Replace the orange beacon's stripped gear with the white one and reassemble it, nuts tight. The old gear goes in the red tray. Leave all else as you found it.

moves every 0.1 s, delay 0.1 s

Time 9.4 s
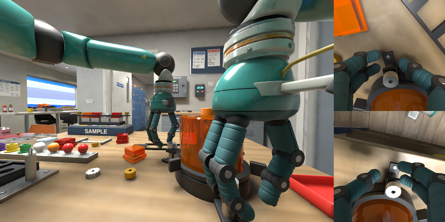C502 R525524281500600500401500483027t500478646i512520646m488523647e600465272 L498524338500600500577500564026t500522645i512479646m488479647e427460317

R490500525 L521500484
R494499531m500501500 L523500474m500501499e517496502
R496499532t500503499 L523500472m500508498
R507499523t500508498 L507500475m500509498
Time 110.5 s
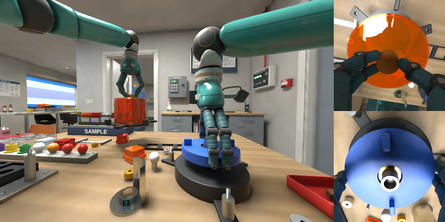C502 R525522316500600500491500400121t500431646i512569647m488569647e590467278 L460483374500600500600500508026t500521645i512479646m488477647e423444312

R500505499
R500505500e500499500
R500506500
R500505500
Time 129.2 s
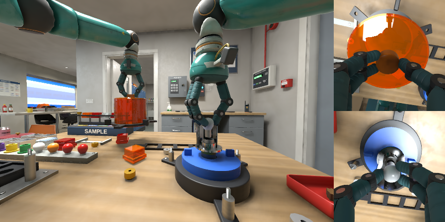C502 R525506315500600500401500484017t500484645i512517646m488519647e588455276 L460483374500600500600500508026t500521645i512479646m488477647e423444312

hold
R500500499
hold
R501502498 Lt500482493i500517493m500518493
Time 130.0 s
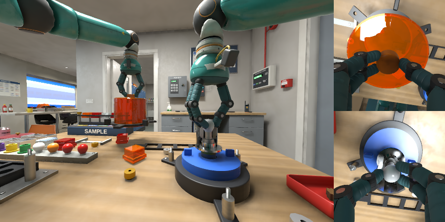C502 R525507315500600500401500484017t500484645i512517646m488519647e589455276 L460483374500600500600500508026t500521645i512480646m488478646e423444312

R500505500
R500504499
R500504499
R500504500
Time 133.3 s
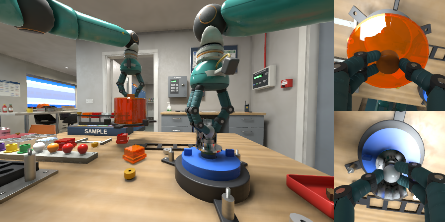C502 R525510315500600500401500483016t500484645i512516646m488518646e589458276 L460483374500600500600500509026t500521645i512480646m488478646e423444312

Rt500498500i500503500m500503500 L507496493
R500499500t500497499i500504500m500504500 L515492486500501500500
R500491500t500489500i500511501m500509500 L526487477
R500481499m500507500 L533484471
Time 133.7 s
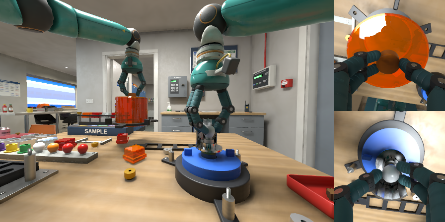C502 R525510315500600500401500483022t500481645i512519646m488521647e589458276 L463482371500600500600500509026t500521645i512480646m488478646e422443311

R501474497t500493500i500507500 L537482467
R504473494 L539481465
R511480486500496500500i500501500e513487490 L539481465
R518489476500492500500 L540482465
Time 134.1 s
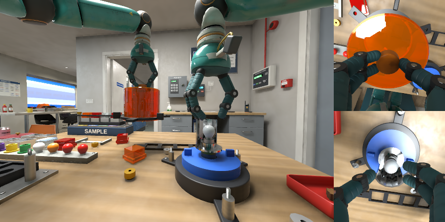C502 R525502314500600500401500483039t500471645i512528646m488528647e589453275 L476476360500600501600500508026t500521645i512480646m488478646e425439311

R525499466500489500500 L540485464e519486497
R529506460499487500500 L541487464
R530515460499487500500 L541492464
R529523461499487500500 L541496464
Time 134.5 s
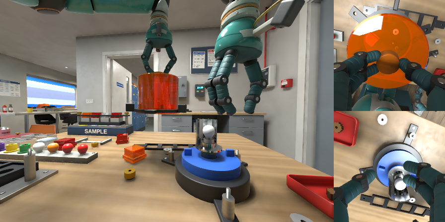C502 R536499301500600501405500468040t500471645i512528647m488528647e602452267 L496468343500600501600500508026t500521645i512480646m488478646e433434310

R527526463499488500500 L540498465499500500500
R527526463499488500500 L541499464
R526525464499488500500 L539500465
R524523467499489500500 L534501469e526493494
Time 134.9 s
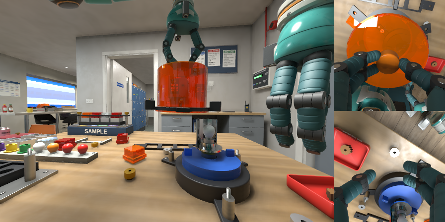C502 R548509285500600501413500451040t500471645i512528647m488528647e617458255 L514467328500600500600500508026t500521645i512480646m488478646e445431309

R518517475499492500500e518504474 L525508477
R512511484499495500500 L516518486
R505505492 L507528493
L502535498
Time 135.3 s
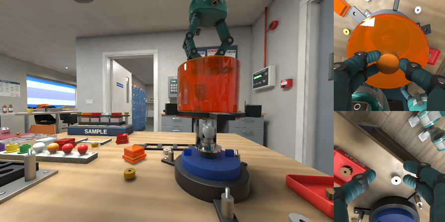C502 R556517274499600500420500441040t500471645i512528647m488528647e625461244 L526471318500600500600500508026t500521645i512480646m488478646e454430308

R500500500500500499500 L499536501
L499534500
L500528500
L500521500
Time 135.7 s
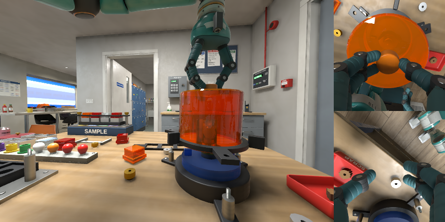C502 R557517273500600500420500440040t500471645i512528647m488528647e626461244 L526485317500600500600500508026t500521645i512480646m488478646e452436311

L500512500
hold
hold
hold
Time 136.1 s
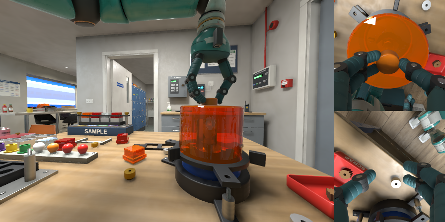C502 R557517273500600500420500440040t500471645i512528647m488528647e626461244 L526492317500600500600500508026t500521645i512480646m488478646e452439313

L500499499
L500500499500501500500
L500502499
L500504499
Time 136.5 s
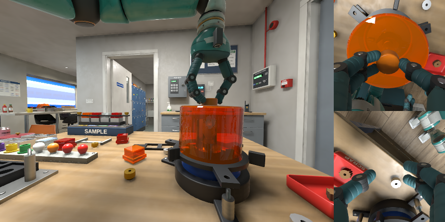C502 R557517273500600500420500440040t500471645i512528647m488528647e626461244 L526493317500600500600500508026t500521645i512480646m488478646e452439313

L500505499
L500505500
L500504500
L500504500
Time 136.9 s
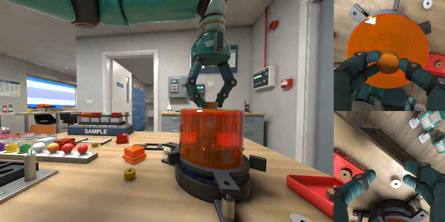C502 R557517273500600500420500440040t500471645i512528647m488528647e626461244 L526495317500600500600500507026t500521645i512480646m488478646e452440313

L500504500
L500504500
L500503500
L500503500
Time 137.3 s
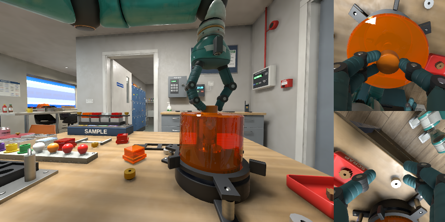C502 R557517273500600500420500440040t500471645i512528647m488528647e626461244 L526497317500600500600500507026t500521645i512480646m488478646e452441314

L500503500
L500503500
L500502500
hold
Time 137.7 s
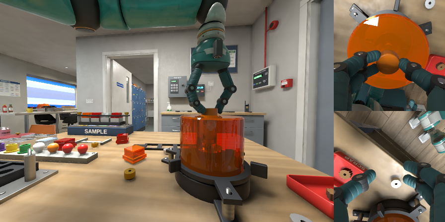C502 R557517273500600500420500440040t500471645i512528647m488528647e626461244 L526498317500600500600500507026t500521645i512480646m488478646e452442314

L500499500
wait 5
R495503505 L500500500500499500500t500487495i500509497m500510497
R489506511 Lt500498500i500502500m500502500
R482510518 Lt500501500i500499500m500499500
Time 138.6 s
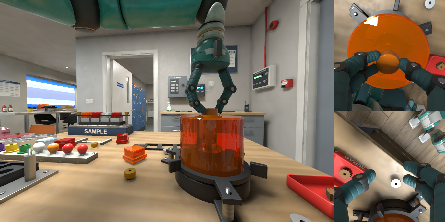C502 R556518274500600500420500440040t500471645i512528647m488528647e625461245 L526498317500600500600500508026t500521645i512480646m488478646e452442314

R478513522 L500499500t500503500i500498500m500498500
R478515522 L500491500t500503500i500497500m500497500
R481515518 L499483501t500507500i500494500m500494500
R489514510 L494481506500499500500t500508500i500493500m500493500
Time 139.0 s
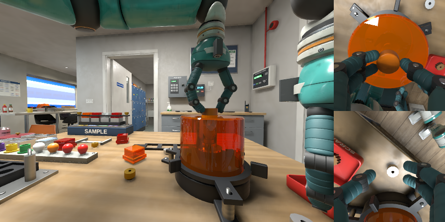C502 R547523282500600499420500440040t500471645i512528647m488528647e618466256 L526497317500600500600500508032t500525646i512477646m488475646e452441314

R495513504 L489485514500498500500i500494500m500496500
R499508501 L481492525500496500500m500498500
L475501533500494500500t500501500i500498500
L471513536500493500500
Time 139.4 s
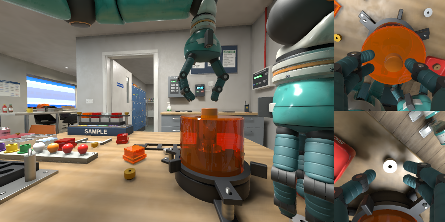C502 R544528285500600499420500440040t500471645i512528647m488528647e615469260 L522490323501600500599499511045t500532646i512470646m488470647e448440313

L472524535500493501500
L476535530500494501500
L481542524500495500500
L484544521501495500500e486518504
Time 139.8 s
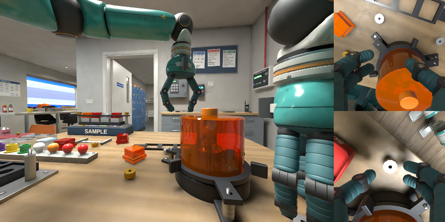C502 R544528285500600500420500440040t500471645i512528647m488528647e615469260 L510500337500600500598500521046t500532646i512470646m488469647e439446315

L485546520501496500500e490518504
L486542518500497500500
L488538515500497500500
L493528509
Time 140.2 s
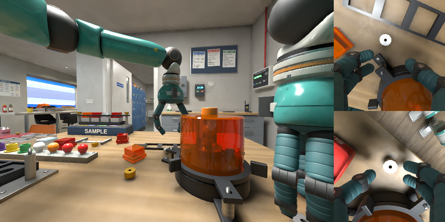C502 R544528285500600500420500440040t500471645i512528647m488528647e615469260 L503519346500600500596500527046t500532646i512470646m488469647e434454318

L497521504
L500511501
hold
hold
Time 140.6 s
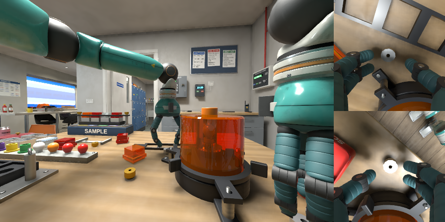C502 R544528285500600500420500440040t500471645i512528647m488528647e615469260 L501528348500600500596500528046t500532646i512470646m488469647e434459318

hold
R500507500t500504500i500495500m500495500 L500507500t500495500i500504500m500505500
R501514500e499504500 L500514501500499500500
R501517500t500504500i500495500m500495500 L500517501t500494500i500504500m500505500
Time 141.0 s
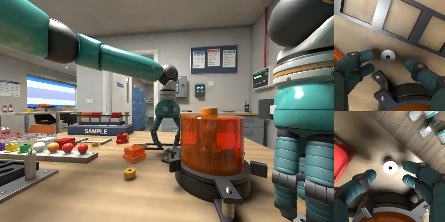C502 R544530285500600500420500440036t500473645i512526647m488526647e615470260 L501530348500600500596500528042t500530646i512471646m488471647e434459318

R501513500t500504500i500495500m500495500 L500513501t500494500i500504500m500505500
R500508499t500504500i500495500m500495500 L499508500t500494500i500504500m500505500
Rt500504500i500495500m500495500 L500502500t500494500i500504500m500505500
R500500500t500504500i500495500m500495500 Lt500494500i500504500m500505500
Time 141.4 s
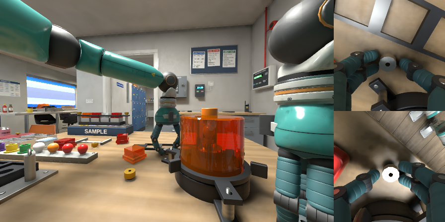C502 R544535285500600500420500440025t500478645i512520647m488520647e615472260 L501535348500600500596500529029t500523646i512476646m488477647e434462319

Rt500504500i500495500m500495500 Lt500494500i500504500m500505500
Rt500504500i500495500m500495500 Lt500494500i500504500m500505500
Rt500504500i500495500m500495500 Lt500494500i500504500m500505500
Rt500501500i500499500m500499500 Lt500499500i500504501m500501500
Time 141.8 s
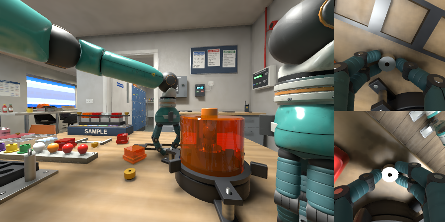C502 R544535285500600500420500440018t500481645i512516647m488516647e615472260 L501535348500600500596500529019t500517646i512480646m488482647e434462319

Rt500505498i500497498m500496498 Lt500497499i500501500m500502499
Rt500509496i500494497m500493497 Lt500493497i500504499m500505498
Rt500511496i500492497m500492497 Lt500488495i500506497m500508497
Rm500491497 Lt500488495i500507497m500509497
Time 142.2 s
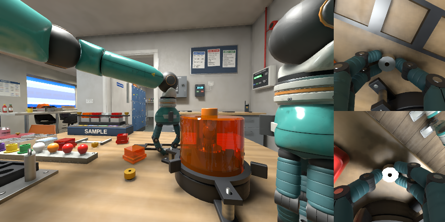C502 R544535285500600500420500440015t500482645i512515646m488515647e615472260 L501535348500600500596500529017t500516646i512481647m488483647e434462319

Li500508497m500510497
R500499500 L500499500
R500492500 L500492500t500493497i500505498m500507498
R499482500 L500482499500499500500
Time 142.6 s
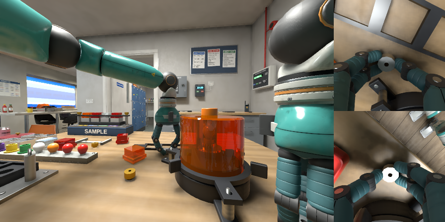C502 R544534285500600500420500440015t500483645i512514646m488515647e615472260 L501535348500600500596500529016t500515645i512481646m488483647e434462319

R497470501 L501474496500493500500
R492463502 L501470492500484500500
R483464504 L502467487500477500500
R474469505 L503467485500472500500
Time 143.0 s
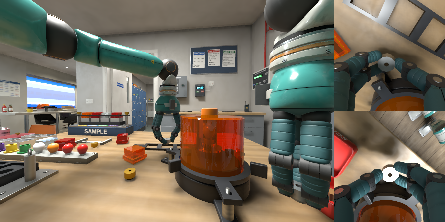C502 R542521286500600500420500440015t500483645i512514646m488515647e614466261 L501524346500600500590500544016t500515645i512481646m488483647e433457318

R466477507 L503477484500470500500
R462483508e465487525 L503488484499469500500e500487495
R466490508 L503494483499469500500t500491496i500507498m500508497
R475496506501500500500 L503495484500470500500t500490496m500509497
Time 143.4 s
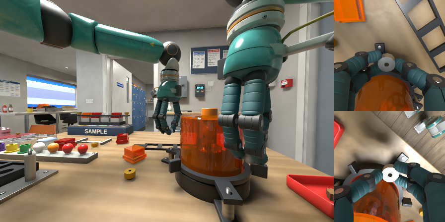C502 R529512288500600499420500440015t500483645i512514646m488515647e602460270 L503515340500600500567500574016t500515645i512481646m488483647e432451316

R486504503 L502496485500472501500t500489496i500508498m500510497
R495509501 L502498488499476501500
R500507500 L502500491499483500500
L501502495500490500500
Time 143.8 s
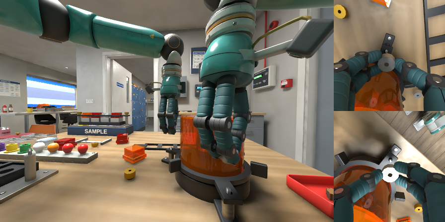C502 R522513289500600500420500440015t500483645i512514646m488515647e595460274 L504513334499600500532500595015t500515645i512481646m488483647e432447315

R500500500 L500502498
L500501499500499500500t500491497i500506498m500508497
Lt500493498i500505499m500507498
hold
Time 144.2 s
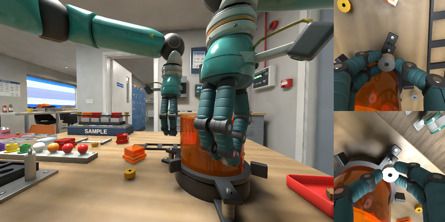C502 R522514289500600500420500440015t500483645i512514646m488515647e596460274 L504514332500600500523500597016t500515645i512481646m488483647e432447315

R500501500 L500501500
R500506499 L500506501t500492497i500505498
R500512499 L500512501
R500515499 L500515502
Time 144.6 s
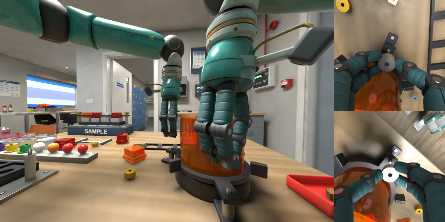C502 R522516289500600500420500440015t500483645i512514646m488515647e596461274 L504516332500600500523500597016t500515646i512481646m488483647e432448315

R500514499 L500515501
R500512499 L500513501
R500510499 L500510500
R500508500 L500508500
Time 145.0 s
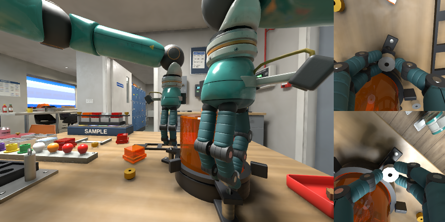C502 R522521289500600500420500440015t500483645i512514646m488515647e596465274 L504521333500600500523500597016t500515646i512481646m488483647e433451316

R500505500500502500500 L500506500500503500500
R500502500500513500500 L500503500500518500500
R500501499500525500500 L500501500500534500500e499501500
R500501499500531500500 L500501500500542500500t500491496i500506498m500508497
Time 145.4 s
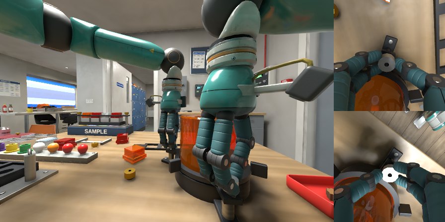C502 R522523289500600500413500451015t500482645i512514646m488515647e596466274 L504524333500600500540500592016t500515646i512482646m488483647e433452317

R500500500500530500500 L499501500500541500500t500490496i500507498m500509497
R500499500500519500500 L499499500500526500500t500489496m500510497
R500497500 L498497501500509500500i500507498
hold
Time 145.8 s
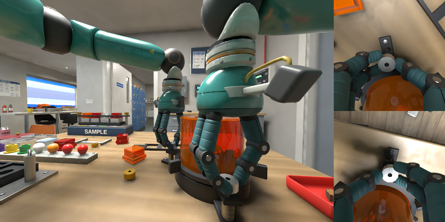C502 R522523289500600499401500483015t500482645i512514646m488515647e596466274 L504524333500600500577500564015t500515646i512482646m488483647e433454317

hold
R500499500t500508497i500496498m500493497 L499499501t500492497i500504499m500507498
R500500500t500503499i500499499m500498499 L499500501t500497499i500501500m500502499
Rt500499500i500501500m500501500 Lt500501500i500499500m500499500
R501501497t500498500i500502500m500502500 L496501502t500502500i500498500m500498500
R507501485t500497500i500503500m500503500e510495494 L485501508t500503500i500497500m500497500
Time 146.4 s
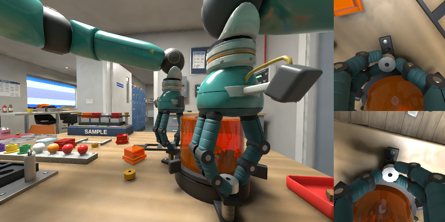C502 R522523289500600500401500483017t500481645i512515646m488516647e596466274 L504524333500600500577500564018t500517646i512482646m488482647e433454317

R513502476t500497500i500503500m500503500e516496490 L476501512t500503500i500496500m500497500
R511502492t500498500 L488500499t500503500i500499500
R504501517m500498499 L507499483t500504499
R498500532 L519500475t500502499
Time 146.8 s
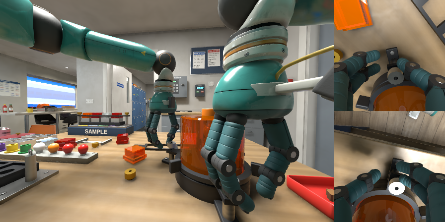C502 R526524284500600500401500483024t500478645i512518646m488522648e600465272 L498524335500600500577500564024t500520646i512479646m488479647e427454316

R496501534t500501500m500491498 L523500474t500499499
R487500522m500490498 L523500488t500493498e523498503
R480501505i500490498m500497500 L520500509t500495499e521498502
R486501486m500501500 L505501521t500498500e507501501
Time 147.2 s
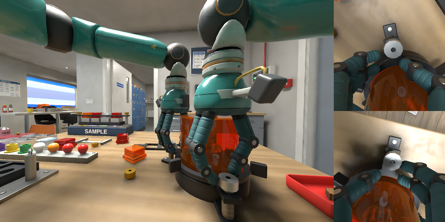C502 R521523294500600499401500483024t500479645i512522647m488519646e595465275 L508524328499600500577500564027t500523645i512479646m488478647e434453317

R497499474t500499500i500500499m500503500 L489499525e493503500
R504501467i500502500 L480500529i500507499e484504499
R504501467 L479499525t500501500i500510498m500501499
R514500482t500505499 L477500512i500505499m500509498
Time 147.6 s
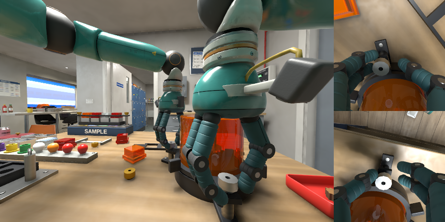C502 R520524285500600500401500483029t500474646i512519646m488521647e594465275 L505524336499600499577501564031t500522646i512476647m488471648e434454317

R522501499t500502500 L479502493i500501500m500510498
R516500515t500501500 L495500480m500503499
R503499526t500499500 L511500475
R496499534t500499500m500499500 L519500474i500499500m500499500
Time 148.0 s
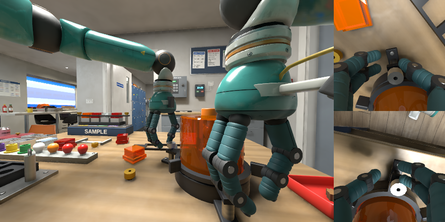C502 R526524284500600499402500482027t500479646i512520646m488525647e601465272 L499524333500600500577500564026t500523646i512480646m488480646e427454316

R494500535m500492499 L522501476499501500500t500497499
R487501521m500491498 L523501490t500492498
R480501504i500492499m500497499e480497511 L520500509t500494499
R485500486i500495499e490495505 L505500521t500498500
